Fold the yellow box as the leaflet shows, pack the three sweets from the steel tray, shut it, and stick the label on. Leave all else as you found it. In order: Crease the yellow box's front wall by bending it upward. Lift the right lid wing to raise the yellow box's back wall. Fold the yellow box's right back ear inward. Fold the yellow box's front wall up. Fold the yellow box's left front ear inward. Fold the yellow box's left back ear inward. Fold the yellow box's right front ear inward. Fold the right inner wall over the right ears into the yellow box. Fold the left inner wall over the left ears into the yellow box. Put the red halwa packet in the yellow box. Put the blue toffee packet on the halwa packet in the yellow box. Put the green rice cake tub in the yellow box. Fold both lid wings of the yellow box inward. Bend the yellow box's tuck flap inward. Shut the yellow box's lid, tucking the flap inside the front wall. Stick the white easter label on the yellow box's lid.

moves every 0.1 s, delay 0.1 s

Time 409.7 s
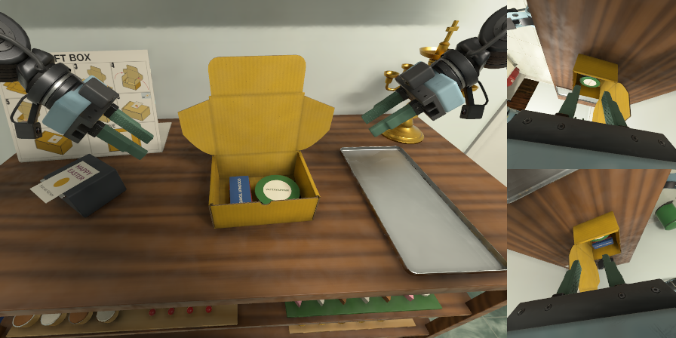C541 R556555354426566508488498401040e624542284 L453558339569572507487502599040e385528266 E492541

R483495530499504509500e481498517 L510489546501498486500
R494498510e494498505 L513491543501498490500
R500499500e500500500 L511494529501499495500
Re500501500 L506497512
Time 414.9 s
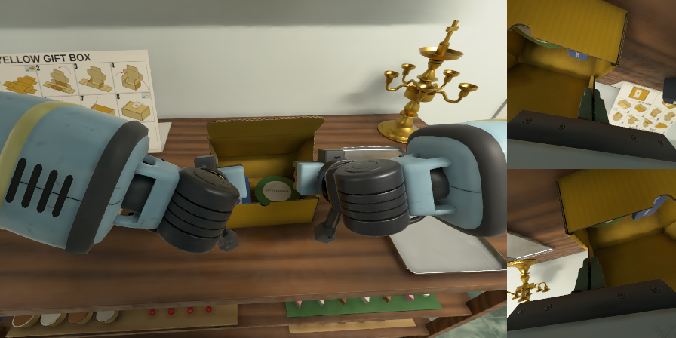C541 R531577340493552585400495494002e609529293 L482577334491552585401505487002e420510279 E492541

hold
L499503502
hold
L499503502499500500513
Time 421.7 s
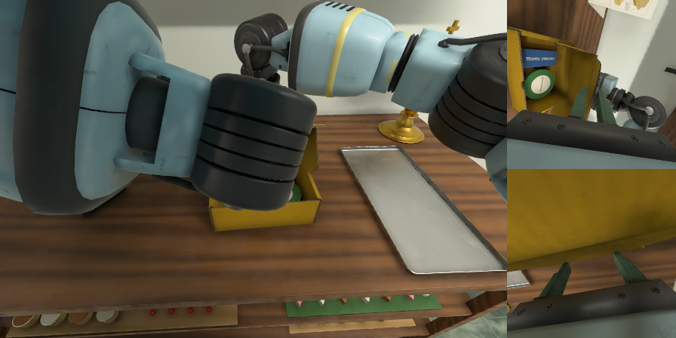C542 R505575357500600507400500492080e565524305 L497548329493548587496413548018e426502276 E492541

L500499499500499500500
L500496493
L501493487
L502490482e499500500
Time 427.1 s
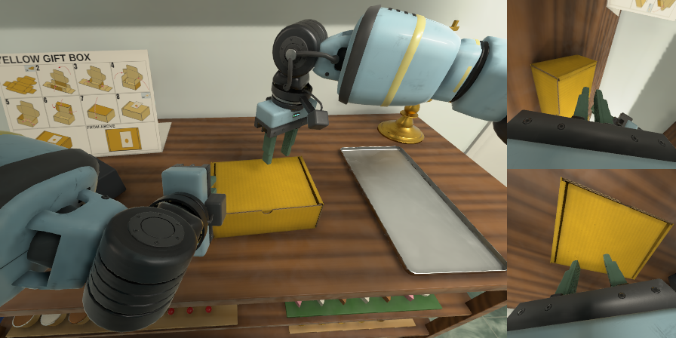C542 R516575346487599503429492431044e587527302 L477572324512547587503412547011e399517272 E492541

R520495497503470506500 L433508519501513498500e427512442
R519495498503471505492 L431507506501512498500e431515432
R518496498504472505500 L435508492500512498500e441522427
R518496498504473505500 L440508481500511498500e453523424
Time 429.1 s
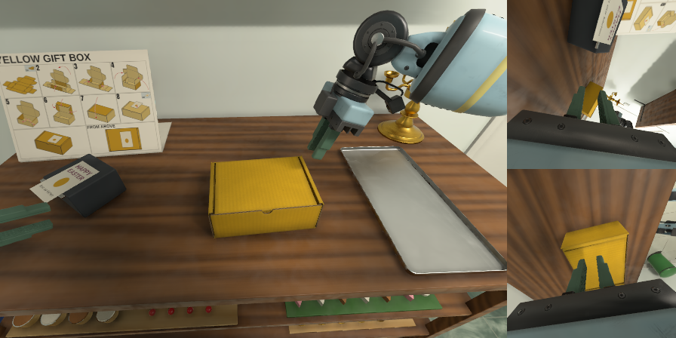C542 R533571344469595497511500401020e607533295 L408581312559539571517408537025e357549199 E492541

L483503502501505499500
L489502503501503500503
L492501504501502500500
L491502503500502500500
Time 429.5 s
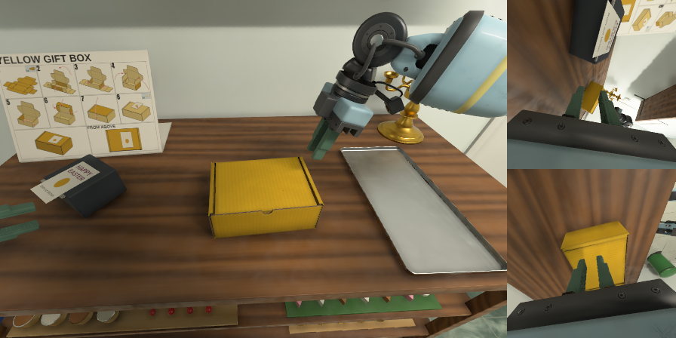C542 R533571344469595497511500401020e607533295 L401583313564537568518408534028e357547201 E492541

L490502503500502499500
L491502503501502499500e500498505
L491502503501502500500e500499505
L491501503500502500500e500498506
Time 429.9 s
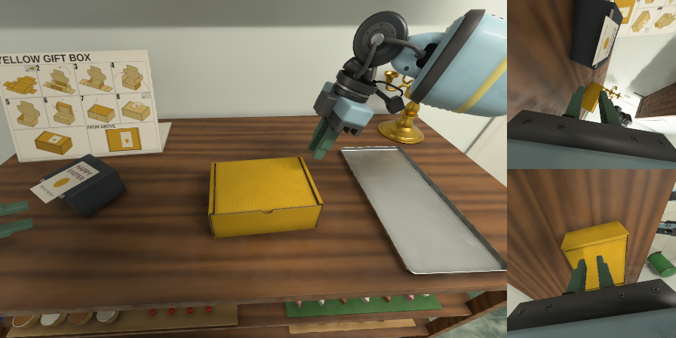C542 R533571344469595497511500401020e607533295 L397583314566536566519407532028e357545203 E492541

L491500503500503500500
L491501503501503499500
L491502504501502499503
L491503506
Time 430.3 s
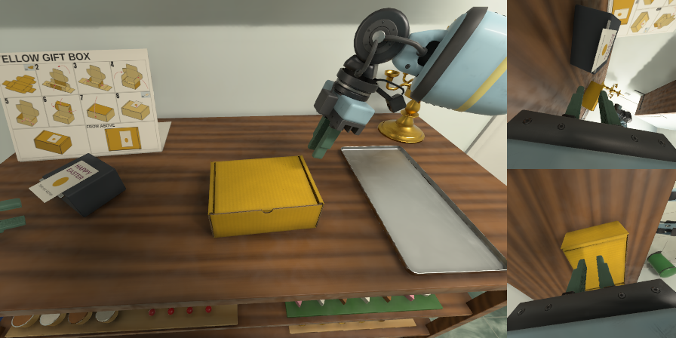C542 R533570344469595497511500401020e607533295 L394583315569535564519407531028e357544205 E492541

L491503508500501500500
L491502509
L491502509
L491502509
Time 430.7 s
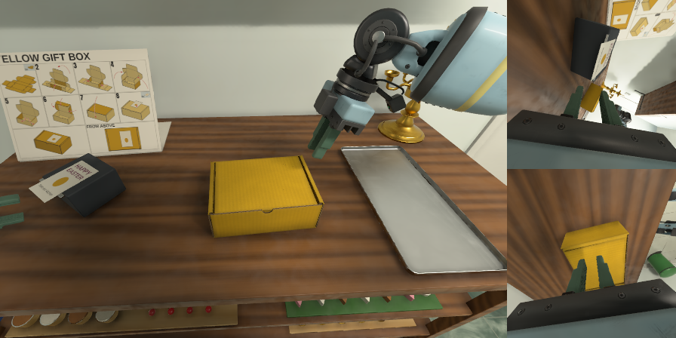C542 R533570344469595497511500401020e607533295 L389584319569535563519407531031e357546210 E492541

L490503509
L490502509e502510509
L491502509e502512508
L492503508500500500500
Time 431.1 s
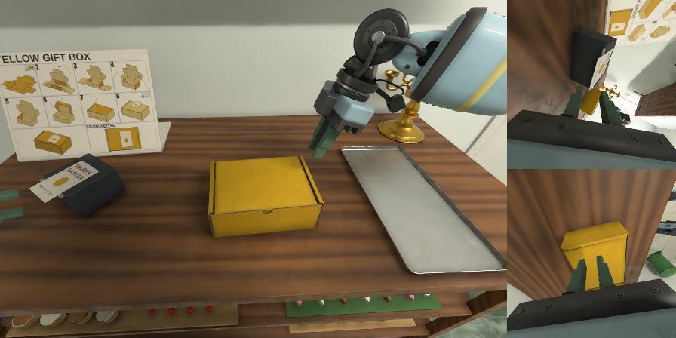C542 R533571344469595497511500401020e607533295 L385585323570535563519407531031e357549213 E492541

hold
hold
L500499500
hold
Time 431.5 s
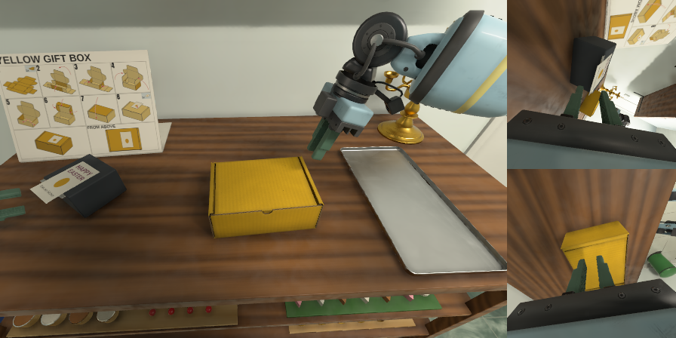C541 R533571344469595497511500401020e607533296 L384586325570535563519407531031e358552216 E492541

hold
hold
L500499501
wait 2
L504502511500501500500
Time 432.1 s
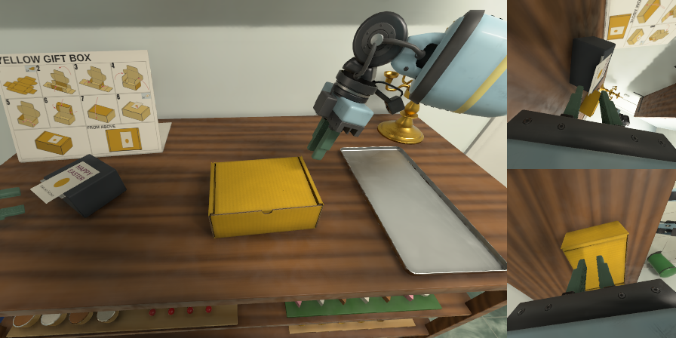C541 R533571344469595497511500401020e607533295 L384586325570535563519407531031e358552216 E492541

L508503521
L511503523
L510502519500500500469
L507501511
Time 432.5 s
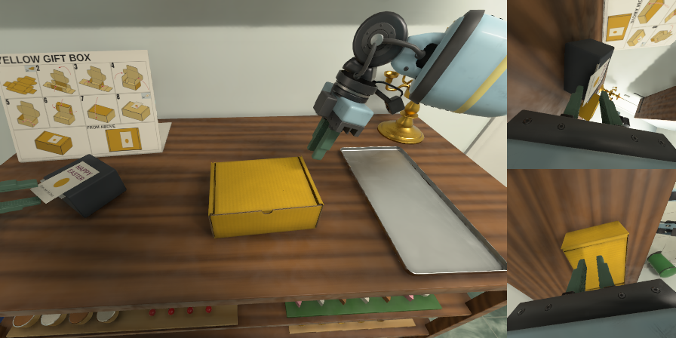C542 R533571344469595497511500401020e607533295 L388587334570535562519407530024e360554224 E492541

hold
hold
hold
hold
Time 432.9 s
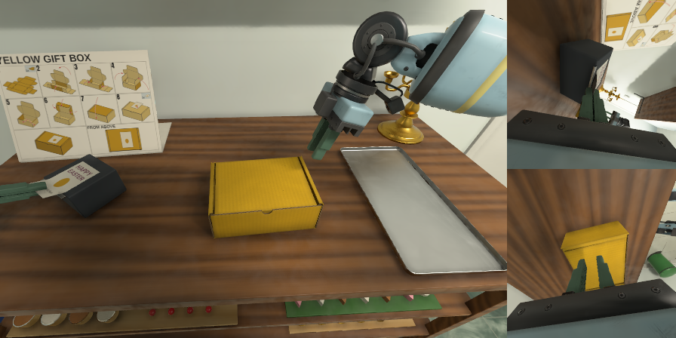C541 R533571344469595497511500401020e607533295 L389587335570535562519407530000e360555225 E492541

L499499499
L498491498
L497482496
L496477495
L498476496
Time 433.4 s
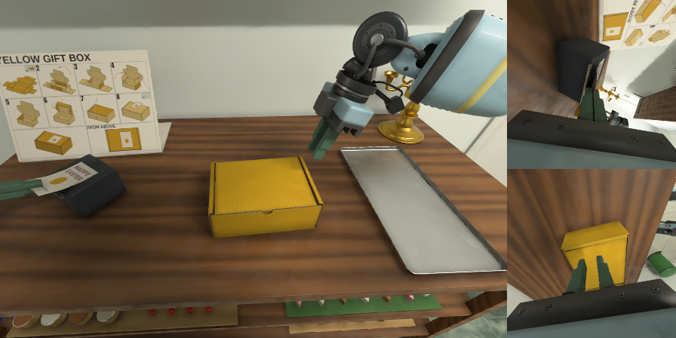C542 R533571344469595497511500401020e607533295 L388582334570535562519407530000e359553223 E492541

L499476498
L501476498
L514473499
L529472500
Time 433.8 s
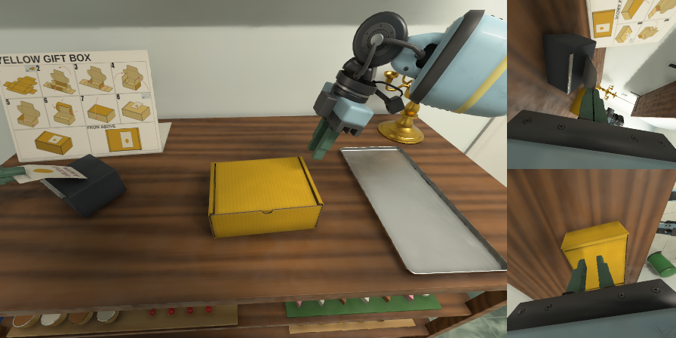C542 R533571344469595497511500401020e607533295 L388571333570535562519407531000e359550222 E492541

L544481500500498500500e499492497
L552494500500495500500e499493498
L554501501500493500500e499494498
L551502501499491501500
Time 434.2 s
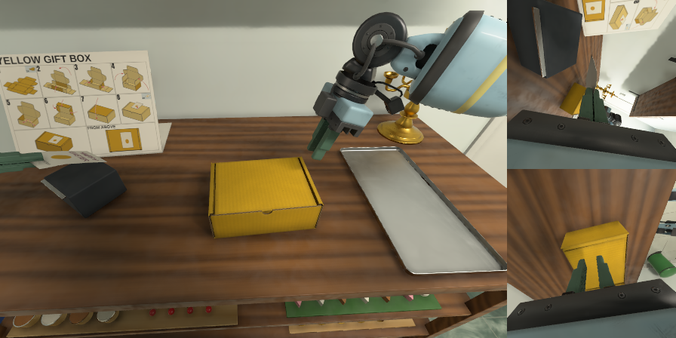C541 R533571344469595497511500401020e607533296 L405565333568535564519407531000e358547221 E492541

L541500501499492501500
L530500500500494500500
L524501500500495500500
L523501500500495500500e502488510
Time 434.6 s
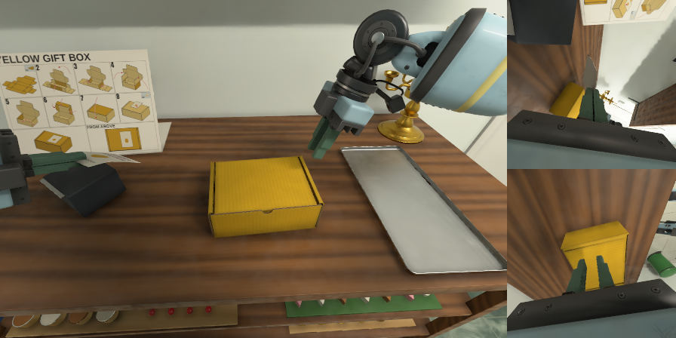C541 R533571344469595497511500401020e606533295 L424565333559536572516407534000e359543224 E492541

L523501501500495500500
L523501501500495500500
L522502500499495500500e504496513
Re501501500 L522500500499495500500e504500514
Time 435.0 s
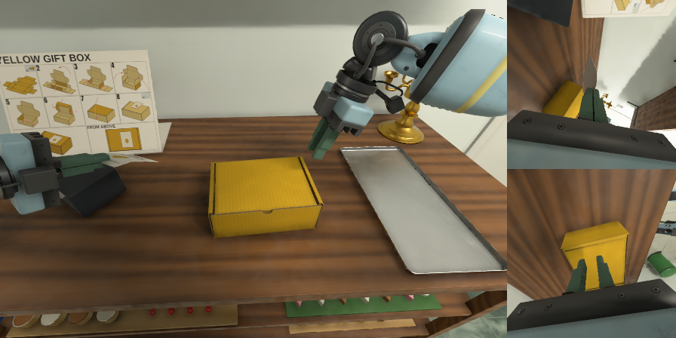C541 R533571344469595497511500401020e606533295 L433566333555536575514407535000e360540228 E492541

L522500501500495500500e505506515
L525501501500494500500e506509519
L537501501500492500500e511511531
L550500502500490500500e521513547
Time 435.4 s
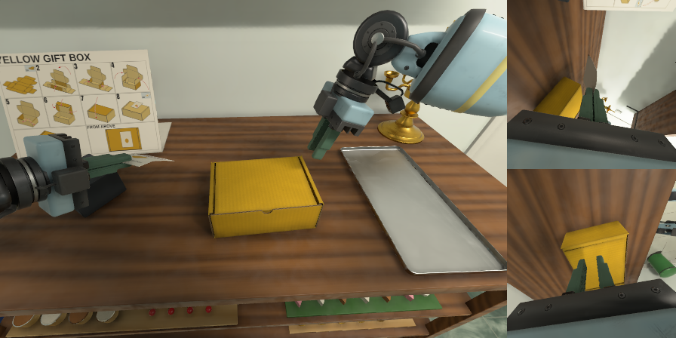C541 R533571344469595497511500401020e607533296 L446566333548537580511408537000e364543239 E492541

L555500502501489500500e531513556
L556500501501488500500e538511559
L555501500501488499500e548509559
L555500500501488500500e557506557
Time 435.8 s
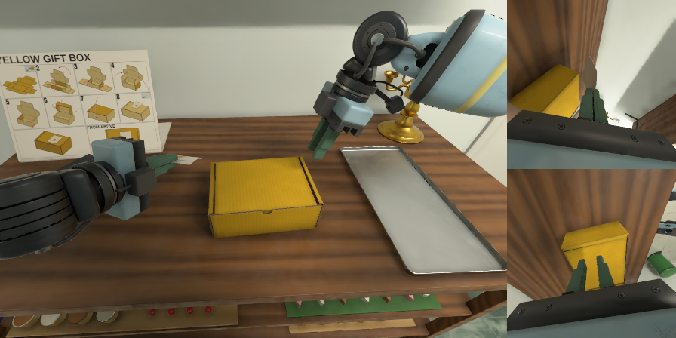C542 R533571344469595497511500401020e607533295 L470566333534536587504407537000e380548264 E492541

L555501500501488500500e564505552
L555502500501489500500e567506544
L556502500501491500500e568504535
L554501499501494500500e564498526
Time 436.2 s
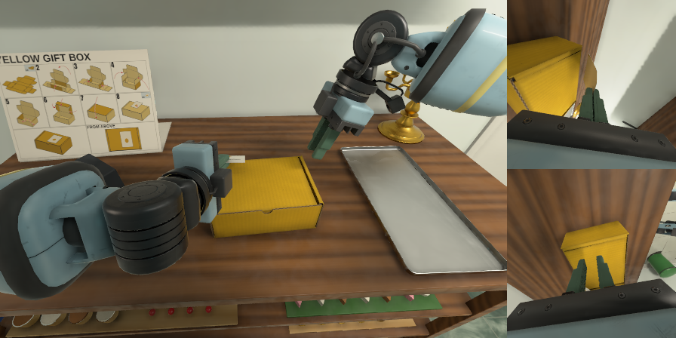C542 R533571344469595497511500401020e606533295 L494567333520535592497407536000e409550283 E492541

L545501499e550487517
L531500499e534479509
L515499500e517485504
L504500500e505495501
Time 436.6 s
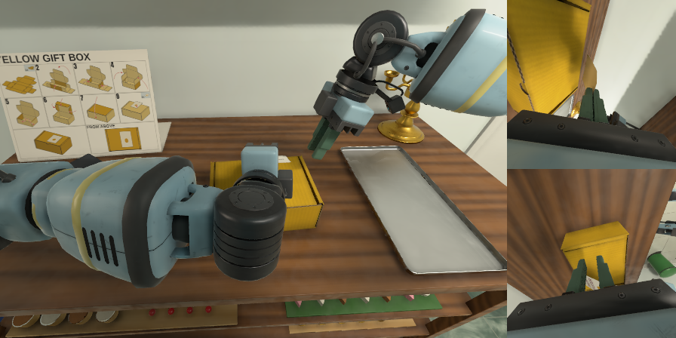C541 R533571344469595497511500401020e606533295 L511567333516534593496407535000e425544288 E492541

hold
hold
L500507500
L501513500e502499500
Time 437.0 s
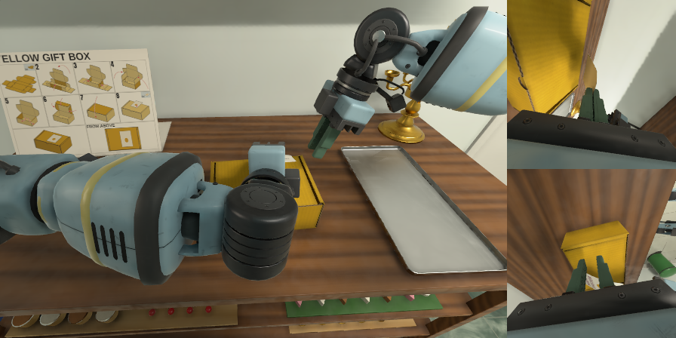C541 R533570344469595497511500401020e607533295 L511567333516535592496407536000e425544288 E492541

L501516499e504493500
R497501500 L501514497e504495500
R485504501 L500514495e506496500
R471507503 L500514494e505492501
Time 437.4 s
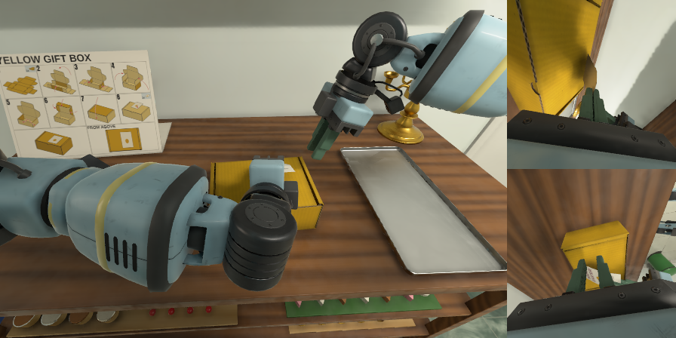C541 R533572344469595497511500401020e606534296 L511574332516535592496407536000e426543288 E492541

R464509503 L500514494e506496501
R464509503 L500515495e505498501
R467512503 L500513496e508494500
R472520502 L500514497e508498500
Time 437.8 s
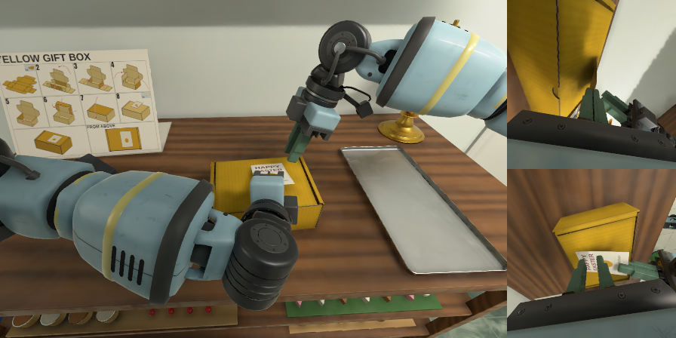C542 R519574345469595497511500401020e596534301 L512579330516535592496407536000e429540288 E492541

R483521502 L500509499
R492522500 L500505499
R497516500
R498511499 L500499500500500500515
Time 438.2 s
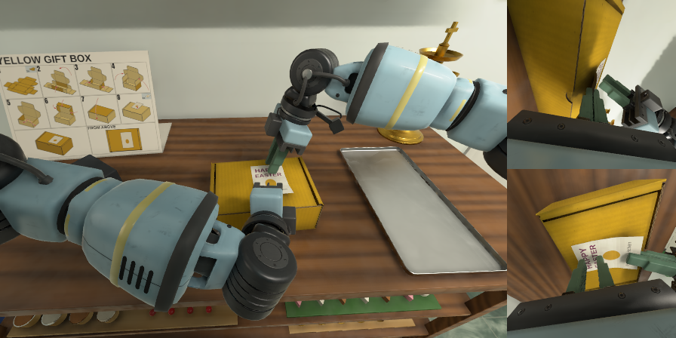C542 R510585346470595497511500401020e590539303 L512584329516535592496407536000e430541289 E492541

R500506499 L500496500
L500493500
hold
R500504500
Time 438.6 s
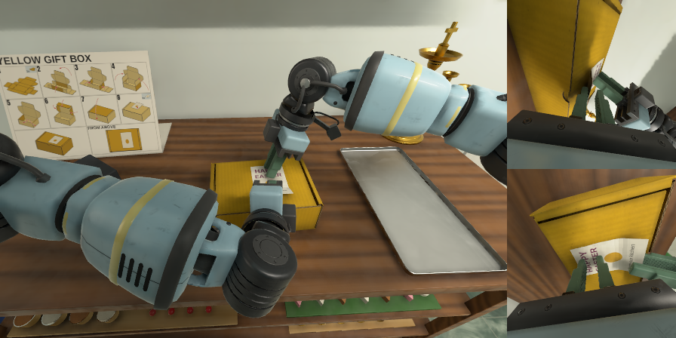C541 R510586346469595497511500401020e590539304 L512582329516535592496407536015e430540289 E492541

hold
hold
hold
hold
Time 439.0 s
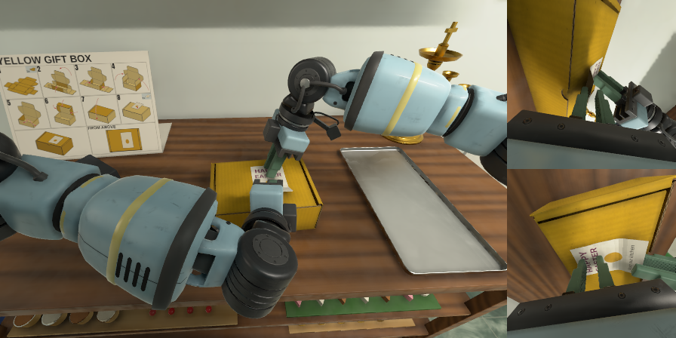C541 R510586346469595497511501401020e590539304 L512582329516535592496407536015e430540289 E492541

L501499491e507491500
L502499481e511482500
L503499477e517480499
R500503500e500502500 L501498479499499500508e513481498
